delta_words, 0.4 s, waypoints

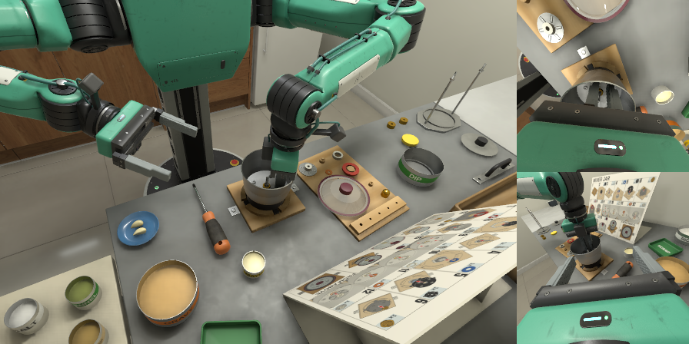R -126 368 381, 94 26 -23, -23 0 -97, 110. L 75 476 407, 0 100 0, -13 0 -99, 15. Base. Camera 550, 4 74 67, 100 -6 0

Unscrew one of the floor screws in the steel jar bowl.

R right 0 tipaway 0 L right 2 down 10 near 1 cw 29 B500500500
